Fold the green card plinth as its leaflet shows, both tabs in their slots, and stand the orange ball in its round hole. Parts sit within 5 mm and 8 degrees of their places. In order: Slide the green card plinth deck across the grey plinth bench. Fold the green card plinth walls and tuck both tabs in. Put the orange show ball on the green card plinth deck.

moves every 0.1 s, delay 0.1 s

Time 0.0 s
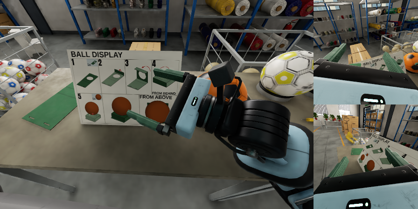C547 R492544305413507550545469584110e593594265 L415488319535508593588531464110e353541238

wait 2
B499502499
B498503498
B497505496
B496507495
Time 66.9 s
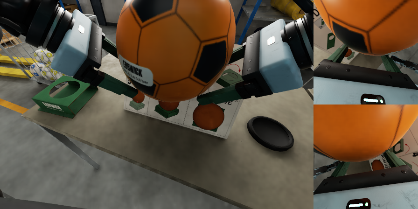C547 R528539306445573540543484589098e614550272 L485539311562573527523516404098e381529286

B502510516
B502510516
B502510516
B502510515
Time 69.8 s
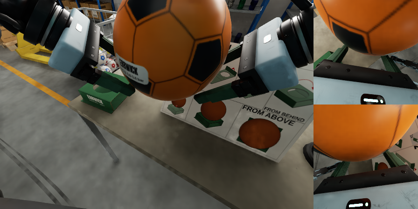C547 R525538307445573540544485588098e610548275 L482538313563574525520516403098e379530284

R470498516500504500500 L473499522500504500500
R465500520501503500500 L468499526500504500500
R463502522501503500500 L466502528500503499500
R463504522501503500500 L466505528500503499500
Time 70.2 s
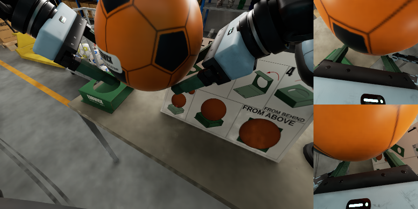C547 R514538314448574543549485586098e602546281 L472538321564574521515515402098e375533280

R463507523 L466507527
R463509524501501500500 L467509527500501500500e492504491
R463511524501501500500 L467510527501501500500
R464512523501501500500 L467512526501501499500
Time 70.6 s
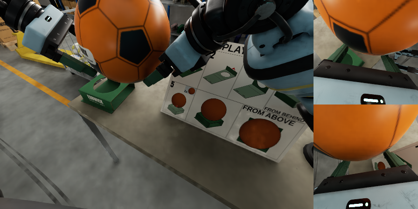C547 R497542325450574546554485583099e585545288 L455542334565574518510515402098e371537276

R464514524 L467515526500501499500
R465515524501500500500 L468516526
R466518524 L469518526
R466520523501500500500 L470519525501500500500
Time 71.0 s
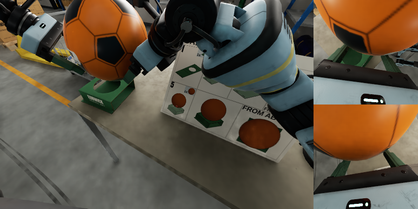C547 R483548335451574547555485582099e572546291 L441548345566573517508515401098e370540275

R467522523 L471521524
R468523523 L472523524500500499500
R470526522501500500500 L474526524
R472528520 L476528522500500500500
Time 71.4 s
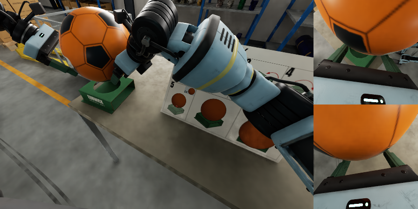C547 R470558345451573547556485581098e560549292 L428557356566573516507515401098e372543277

R476527516 L480527519
R482523512501500500500 L486524515500500500500
R487518509 L492518511
R491514506 L495513507501500499500
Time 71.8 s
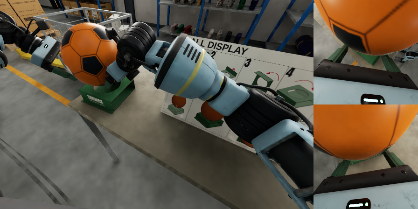C547 R462567351452573548557485581099e553551291 L420567362566574515506515401098e375546280

R495508502 L499507503
L501502501
hold
hold
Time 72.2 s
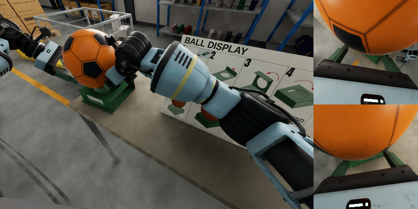C547 R460571353452573548558485580098e551553291 L418571364566573515505516401098e376547281

R499508500501498500500 L503507500
R499515500501497500500 L503514500499499499500
R498517500 L503516500
R498515500 L503514501500499499500
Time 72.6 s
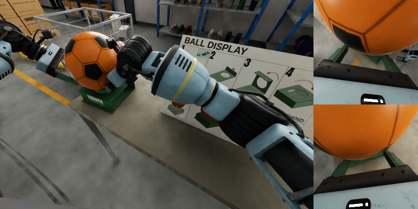C547 R460574353451573548557485581099e552555290 L418574364566573515506515401098e375548280

R498512499 L503511500
R498509499 L503508500
R498505499 L502505500
hold
